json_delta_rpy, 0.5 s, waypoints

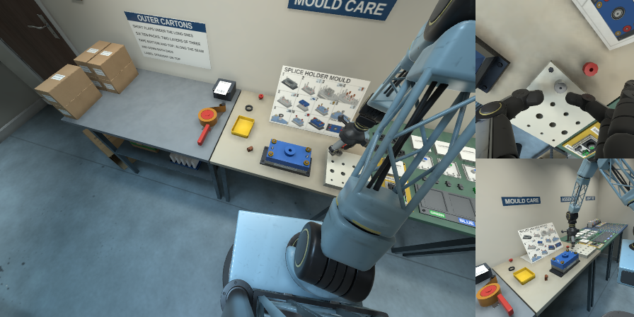R 569 -213 44, 1 -2 -100, 51 -86 2, 37, tips 0 -31 158, 30 124 157, 0 29 160, -30 124 157. Base. Camera 8 213 788, 51 7 -86, 14 -99 0

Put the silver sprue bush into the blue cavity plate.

{"arm": {"position": {"x": 7.8, "y": -13.6, "z": -13.9}, "rotation": {"roll": -0.4, "pitch": -0.6, "yaw": 0.0}, "thumb": {"thumb_x": 0.0, "thumb_y": 0.3, "thumb_z": -0.2}, "index": {"index_x": 0.0, "index_y": 0.1, "index_z": 0.2}, "middle": {"middle_x": 0.0, "middle_y": -0.6, "middle_z": 0.1}, "ring": {"ring_x": 0.0, "ring_y": -0.4, "ring_z": -0.1}}}
